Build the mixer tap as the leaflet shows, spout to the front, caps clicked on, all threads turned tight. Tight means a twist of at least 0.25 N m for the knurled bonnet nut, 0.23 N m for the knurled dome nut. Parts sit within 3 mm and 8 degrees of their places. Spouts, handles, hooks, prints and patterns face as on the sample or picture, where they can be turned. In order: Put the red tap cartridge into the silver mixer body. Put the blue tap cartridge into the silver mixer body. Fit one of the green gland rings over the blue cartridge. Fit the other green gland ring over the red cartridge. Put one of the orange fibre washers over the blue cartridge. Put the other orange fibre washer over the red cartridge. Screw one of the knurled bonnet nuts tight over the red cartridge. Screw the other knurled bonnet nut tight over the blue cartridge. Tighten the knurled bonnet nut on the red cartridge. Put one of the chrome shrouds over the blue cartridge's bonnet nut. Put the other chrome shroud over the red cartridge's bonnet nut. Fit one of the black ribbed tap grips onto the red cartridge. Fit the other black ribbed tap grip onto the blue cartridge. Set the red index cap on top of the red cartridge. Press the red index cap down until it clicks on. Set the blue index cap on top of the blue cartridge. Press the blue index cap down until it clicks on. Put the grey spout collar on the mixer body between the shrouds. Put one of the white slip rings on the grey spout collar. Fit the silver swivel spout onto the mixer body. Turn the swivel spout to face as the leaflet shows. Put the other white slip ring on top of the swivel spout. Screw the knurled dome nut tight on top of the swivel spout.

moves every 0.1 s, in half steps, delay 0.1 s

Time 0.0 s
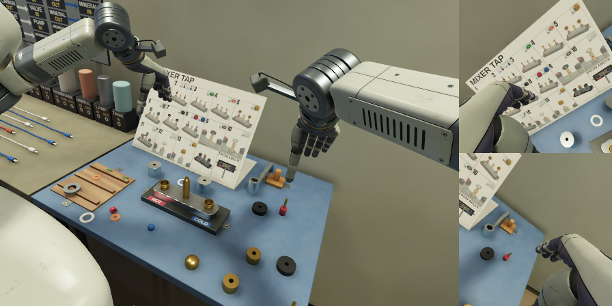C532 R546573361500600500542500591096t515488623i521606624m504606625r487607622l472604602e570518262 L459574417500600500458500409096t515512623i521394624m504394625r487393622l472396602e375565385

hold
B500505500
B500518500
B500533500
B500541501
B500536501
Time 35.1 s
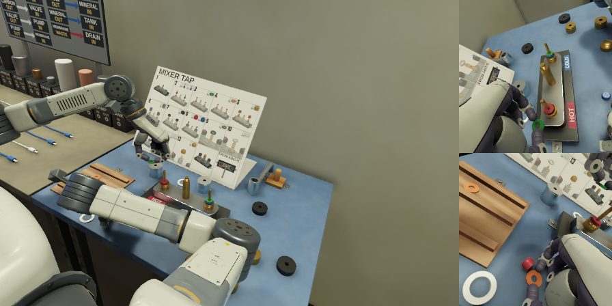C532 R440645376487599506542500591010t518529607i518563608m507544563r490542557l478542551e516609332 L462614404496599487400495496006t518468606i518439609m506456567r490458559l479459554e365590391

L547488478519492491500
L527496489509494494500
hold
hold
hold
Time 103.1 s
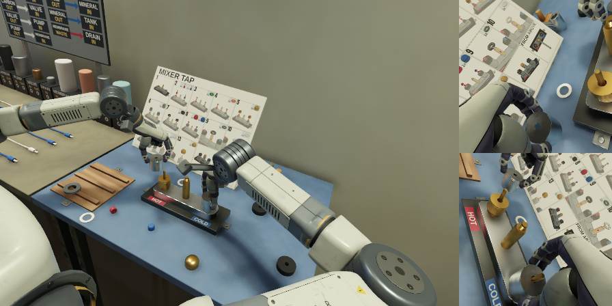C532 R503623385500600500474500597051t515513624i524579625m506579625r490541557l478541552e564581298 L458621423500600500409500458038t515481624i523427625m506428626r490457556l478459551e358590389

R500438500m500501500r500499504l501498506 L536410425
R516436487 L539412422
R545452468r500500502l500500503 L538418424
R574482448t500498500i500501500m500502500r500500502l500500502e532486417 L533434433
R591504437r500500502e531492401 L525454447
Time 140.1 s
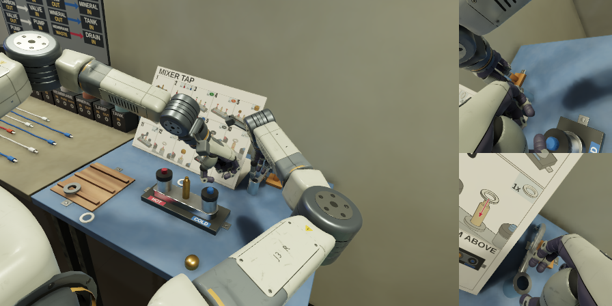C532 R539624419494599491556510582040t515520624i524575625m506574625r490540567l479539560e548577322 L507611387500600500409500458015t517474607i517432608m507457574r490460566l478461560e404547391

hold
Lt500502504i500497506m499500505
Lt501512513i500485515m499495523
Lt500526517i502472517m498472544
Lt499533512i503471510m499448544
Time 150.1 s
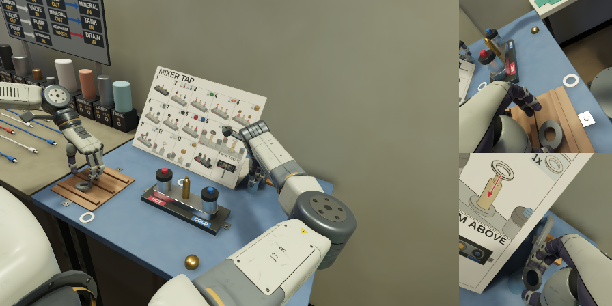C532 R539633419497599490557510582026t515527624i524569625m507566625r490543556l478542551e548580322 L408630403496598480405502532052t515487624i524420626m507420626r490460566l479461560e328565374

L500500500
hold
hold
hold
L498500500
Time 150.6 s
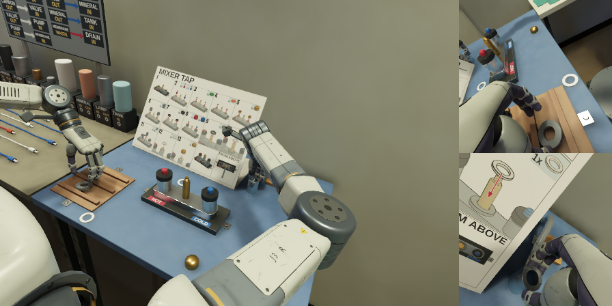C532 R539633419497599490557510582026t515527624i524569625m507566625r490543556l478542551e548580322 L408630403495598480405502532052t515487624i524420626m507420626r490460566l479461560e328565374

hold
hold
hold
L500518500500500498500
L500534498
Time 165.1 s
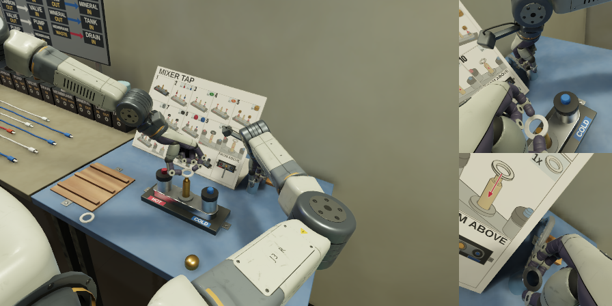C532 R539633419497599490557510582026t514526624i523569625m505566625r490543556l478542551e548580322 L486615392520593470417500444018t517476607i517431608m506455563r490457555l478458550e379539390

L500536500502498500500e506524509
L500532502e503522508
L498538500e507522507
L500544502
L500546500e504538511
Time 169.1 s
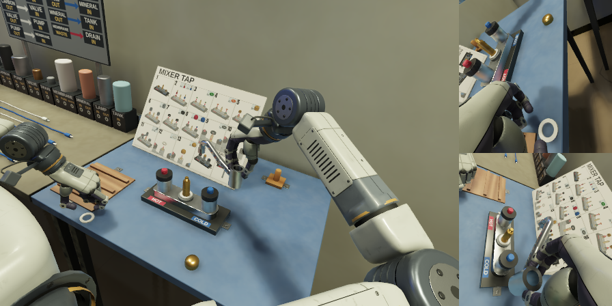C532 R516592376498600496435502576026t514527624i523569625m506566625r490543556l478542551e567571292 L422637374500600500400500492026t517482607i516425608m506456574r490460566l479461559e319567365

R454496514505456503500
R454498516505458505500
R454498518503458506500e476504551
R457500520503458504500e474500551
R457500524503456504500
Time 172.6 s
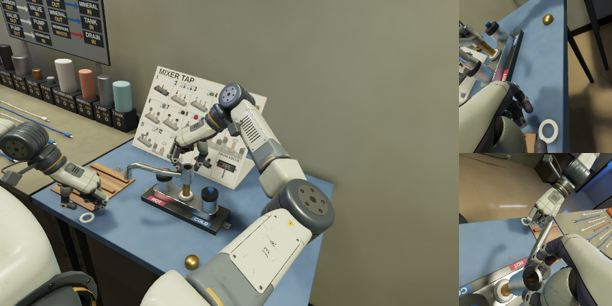C532 R486608393495600500402495482026t514527624i523569625m506566625r490543556l478542551e540580329 L422637374500600500400500492026t517482607i516425608m506456574r490460566l479461559e319567365

R500528500
R500536500
R502542500
R502544500
R502544500
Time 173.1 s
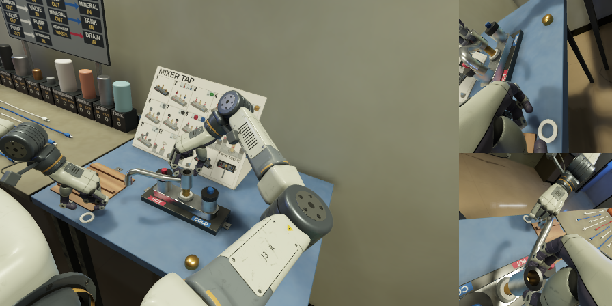C532 R486613393495600501402495482026t513527624i523569625m506566625r490543556l478542551e540583328 L422637374500600500400500492026t517482607i516425608m506456574r490460566l479461559e319567365

R502544500
R502544500
R502542500
R502534500
L500500502
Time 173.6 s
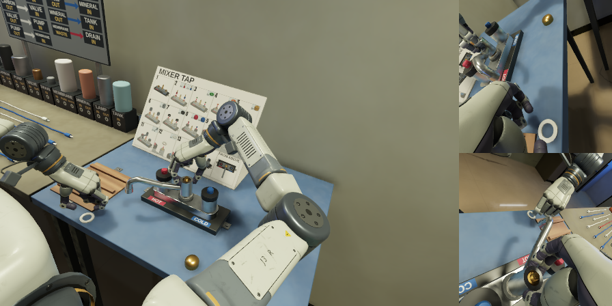C532 R486619393495600500402495482026t513527624i523569625m506566625r490543556l478542551e540586327 L422637374500600500400500492026t517482607i516425608m506456574r490460566l479461559e319567365

hold
hold
R502506500500500498500t505526491i498483494m500489495
R502500500t502509498i499494499m500496499
R502498500t500499500i500501500m500501500
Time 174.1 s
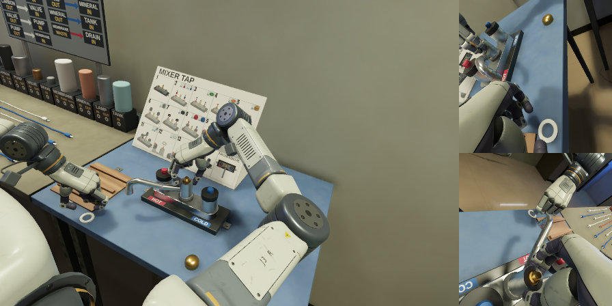C532 R486620393496600501402496482027t514526624i523570625m505566625r490543556l478542551e540586327 L422637374500600500400500492026t517482607i516425608m506456574r490460566l479461559e319567365

Rt500497500i500503500m500503500
Rt500495500i500504500m500504500
R502498500t501492500i500507500m501507500r500498504l500499504
R500486500t501494500m501507500l500499503
R498470500t501498500i500501500m501504500r500498507l501498506
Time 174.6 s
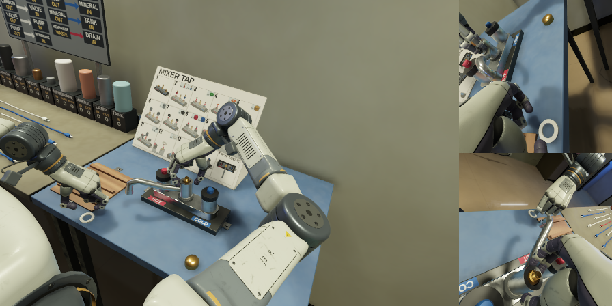C532 R486619393496600500402496482042t514519624i524577625m506574625r490541559l478541553e540586327 L422637374500600500400500492026t517482607i516425608m506456574r490460566l479461559e319567365

R494448501i500497500m500501500r500500504l500500503e499468508
R486436498m500499500r500500502l500500503e498460511
R453442500500500498500r500500502l500500502
R415464501r500500502
R389488501499498496500r500500502
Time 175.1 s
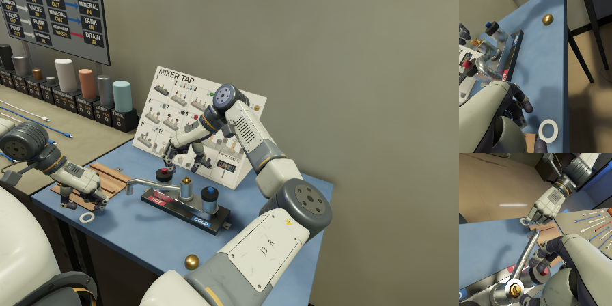C532 R478607393496600500402497482041t514519624i524574625m506575625r490541564l478540558e537579331 L422637374500600500400500492026t517482607i516425608m506456574r490460566l479461559e319567365

R383504502r500500502l501500501
R387518502499500496500e445500534
R394528500
R421538500l500499501
R447548499500500500500
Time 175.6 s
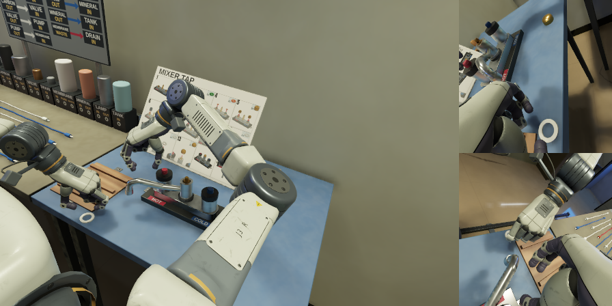C532 R452611393499600500402499482041t514519624i524574625m506575625r490541566l479539559e524580339 L422637374500600500400500492026t517482607i516425608m506456574r490460566l479461559e319567365

R476546500
R491536497
R504520487
R507510470
R510502454
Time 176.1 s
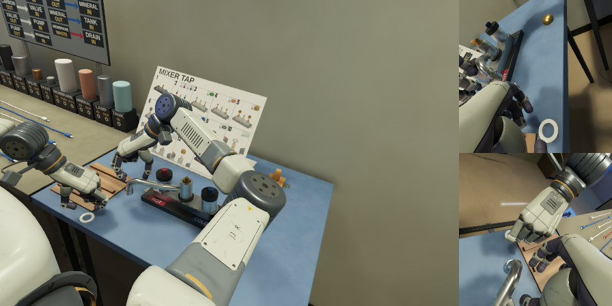C532 R450619391499600500402499482041t514519624i524574625m506575625r490541566l478539560e525585338 L422637374500600500400500492026t517482607i516425608m506456574r490460566l479461559e319567365

R511498445
R516498442e546504472
R520500442e547502469
R525500445t502500501
R528500448
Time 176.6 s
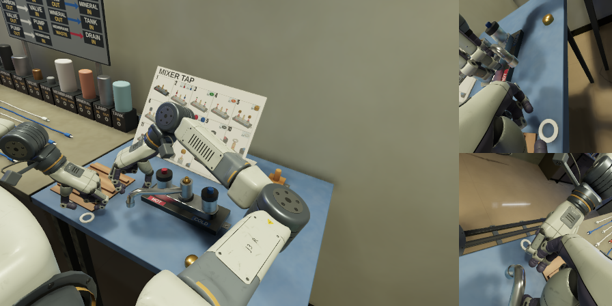C532 R454618378499600500402499482041t513519624i524574625m506575625r490541566l478539560e535587331 L422637374500600500400500492026t517482607i516425608m506456574r490460566l479461559e319568365

R529500456
R528500465t503500500
R524500474
R521500480t502500500
R516500487
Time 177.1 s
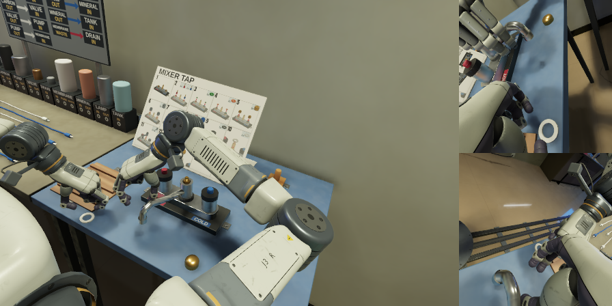C532 R460618370499600500402499482040t515520624i524574625m506575625r490541566l478539560e543588325 L422637374500600500400500492026t517482607i516425608m506456574r490460566l479461559e319568365

R514500489
R511500492
R511502494t501499500
R509502494
R507500495
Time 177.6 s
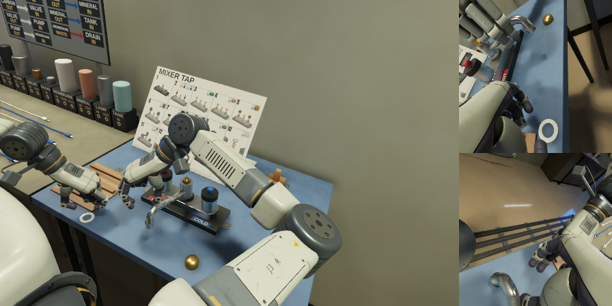C532 R463618368499600500402499482039t516520624i524574625m506575625r490541566l478539560e545588323 L422637374500600500400500492026t517482607i516425608m506456574r490460566l479461559e319568365

Rt501498500
R502500498
hold
Rt500499500
hold
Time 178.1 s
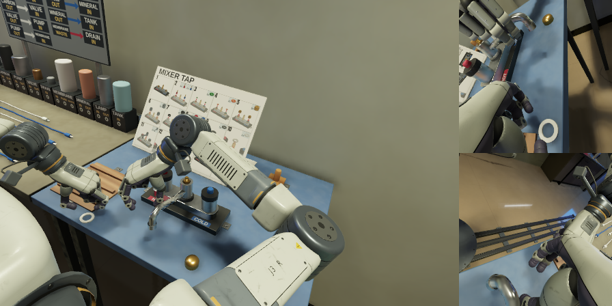C532 R463618367499600500402499482041t516519624i524574625m506575625r490541566l478539560e546588322 L422637374500600500400500492026t517482607i516425608m506456574r490460566l479461559e319568365

R494494503 L500508500
R485482509 L500524500
R481464509500506500500t499500500 L500536498500500502500
R490446504500516500500 L500542500
R509438492500528500500e524460486 L500534498t500495500i501505500
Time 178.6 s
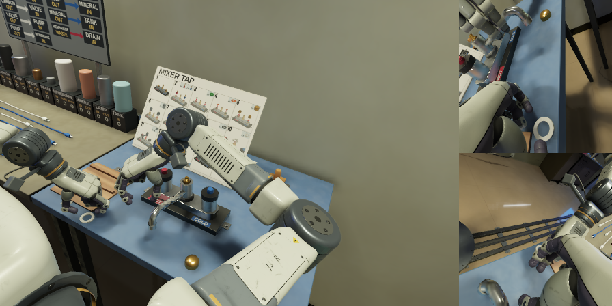C532 R461613368500600499401499486041t515518624i524574625m506575625r490541566l478539560e544585324 L422643374499600500400499492026t517482607i516425608m506456574r490460566l479461559e321569366

R527440483502536500500 L500520500
R542454472500540500500 L500506500i501505500
R551472467500542500500 L500502500i500505500
R557488464500542500500 Li500505500
R559502463500544500500 Lt500503500i500501500
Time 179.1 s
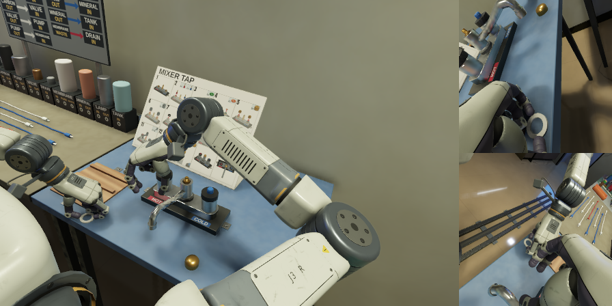C532 R471603362500600500402500519041t515519624i524574625m506575625r490541566l478539560e556579312 L422645374500600500400500492019t517478607i517431608m506457574r490460566l479461559e321569367

R559514463500542500500 Lt500500499i501502499m500500499r500500499l500500499
R557522464500542500500 Lt500498499m500500497r500500497l500499498
R553528466500542500500 Lt500496499i500505499l501500497
R551532467498542500500 Lm500500497r500500497l501500497
R549538469498542500500e526502418 Lm500500497r500500497l500500498
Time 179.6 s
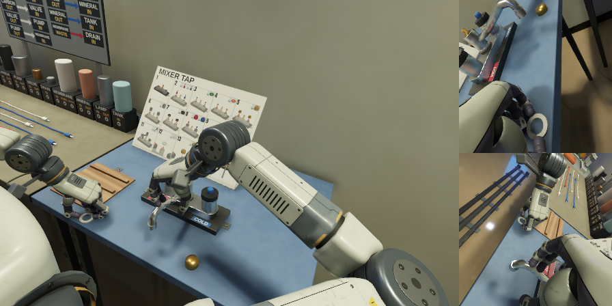C532 R484608354499600500415499552041t515519624i524574625m506575625r490541566l478539560e566580292 L422645374500600500400500492018t517478607i517432608m506457571r491460563l479461557e321569367

R546544472500542500500e521500421 Li501505498m500500497l500499498
R542550474500542500500 Lm500500497r499499498
R537554477500542500500
R531558480500542500500
R526562483500542498500
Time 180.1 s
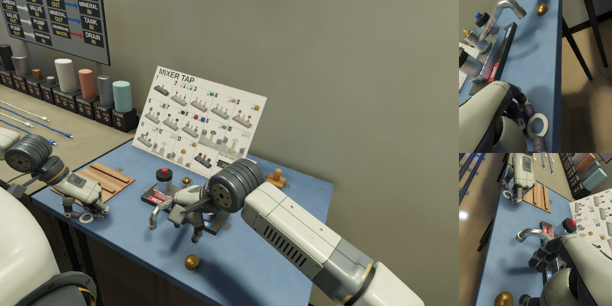C532 R494620348499600500438499579041t515519624i524574625m506575625r490541566l478539560e571582274 L422645374500600500400500492018t517477607i517432608m506456567r490459560l479460555e321569367

R518562487500538500500
R513558492500530500500
R506546497500520500500
R502524500
hold
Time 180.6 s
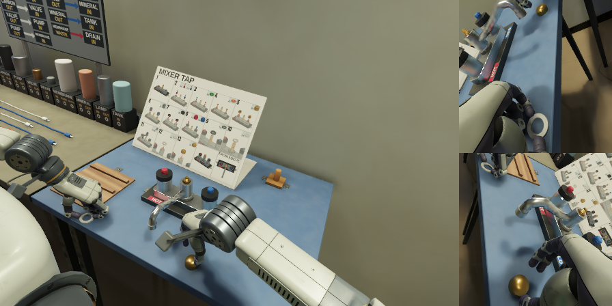C532 R497632346499600500457499590041t515519624i524574625m506575625r490541566l478539560e570587269 L422645374499600500400499492018t517477607i517432608m506456567r490459560l479460555e321569367

R500500500
hold
R500502500 L500500500
R500516502500502498500 L500488500
R500532502 L504474501
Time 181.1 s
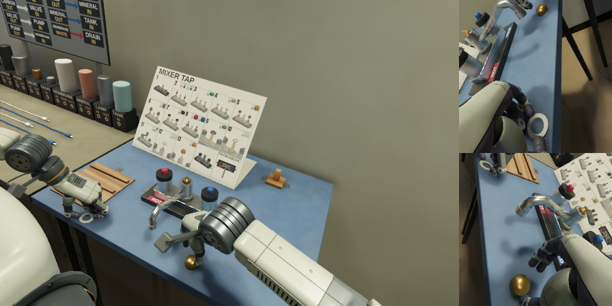C532 R497633346500600500457500590041t515519624i524574625m506575625r490541566l478539560e570587269 L422645374499600500400499492018t517477607i517432608m506456567r490459560l479460555e321569367

R500542500 L519460505500498500500t500497498i501506498m500499499r500499499l500500499
R500540500t500505500i500495500m500495500 L536454510500494500500
R502528500 L558450516500490500500t500496498i501507498m500499498r500499498l500499498
R502516500t500505500i500495500m500495500 L575448523500488500500t500495498m500500497r500499497e565466560
Rt500504500i500495500m500495500 L588446527500486500500e583460567
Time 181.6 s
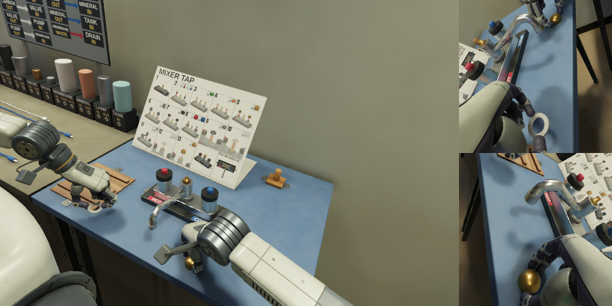C532 R497640346500600500458500591032t515523624i524569625m506570625r490541566l478539560e569591268 L432634377499600500401499486018t517477607i517432608m506455565r490458558l478459553e328565374

Rt500504500i500495500m500495500 L594444528500484500500m500500498l500499498e590458563
Rt500504500i500498500m500495500 L598446527500484500500e597462558
Rt500499500i500501500m500495500 L601446529500484498500e598462550
Rt500504499i500497499m500499499 L602448529500484498500
Rt501509498i499495499m500498498r500500499l501501498 L603448531500484498500
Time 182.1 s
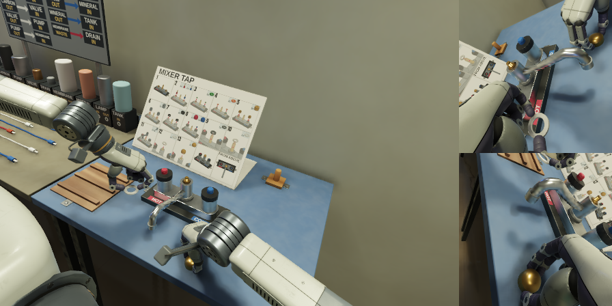C532 R497640346500600500458500591028t515523625i524568625m506565626r490541566l478539560e569591268 L455621384500600499404500473018t517476607i517432608m506455563r490457556l478458551e351555388

R500500500t501511498i499495499r500500497 L602450529502484500500
Rt501509498m500497499l501501497 L601452529502484500500
Rr500500497 L596456528502484500500
Ri500495499m500496499r500500497l500500498 L588460525500486498500e590474507
Rl500500498 L571472520500490500500e569478502
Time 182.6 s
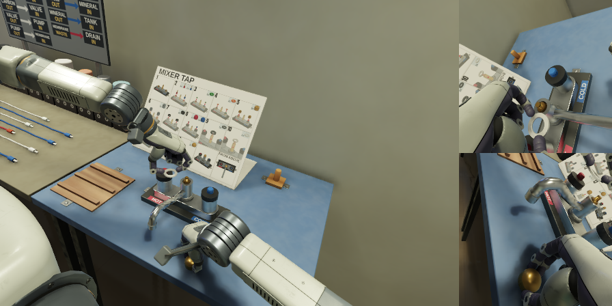C532 R497641346500600500458500591026t515525624i524567625m506565625r490541562l479540556e569591268 L479610391500600500408499461018t517476607i517432608m506455563r490457556l478458551e375548393

Rt500509498r500500497l500500498 L549484514500494500500e549486500
Rl500501498 L526494508
Ri499495499r500501497l500501498 L509498505502498498500
Rl500501498
Rt501510498i499494499r500501498l500501498
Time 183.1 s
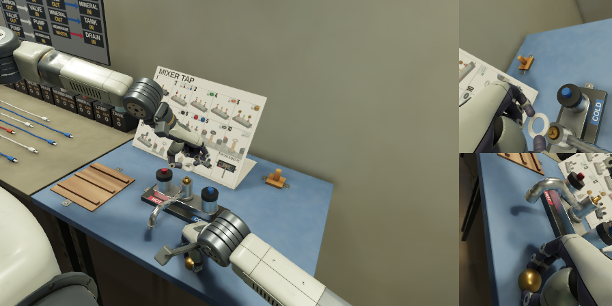C532 R497641346500600500458500591026t515525624i524567626m506565625r490541558l478541553e569591268 L486607393500600500409500458018t517476607i517432608m506455563r490457556l478458551e381546393

Rr500501498l500501498
L498510500
Rt501511498m500496499r499501499 L498526500
Ri499494498 L496542501
Rm500495498 L498552500t499496498r500499499
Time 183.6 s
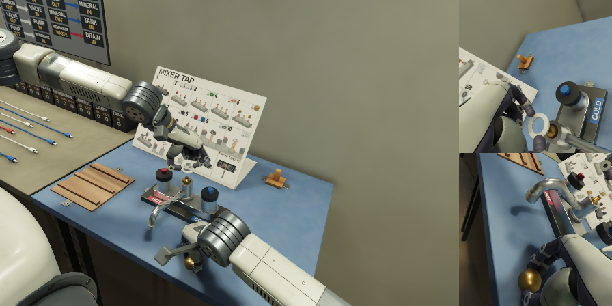C532 R497640346500600500458500591026t515525624i524567626m506565625r490542556l478542551e569591268 L485612393500600500409500458018t517476607i517432608m506455563r490457556l478458551e381549393

L498550502
L500540500
L500524500
hold
hold
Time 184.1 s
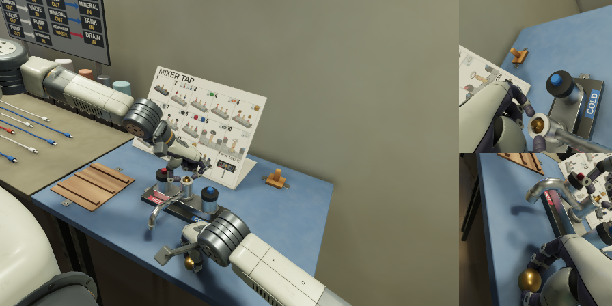C532 R497640346500600500458500591026t515525624i524567625m506565625r489543556l478542551e569591268 L485619393501600500409501458018t517477607i517432608m506455563r490457556l478458551e382553394

hold
hold
hold
hold
hold
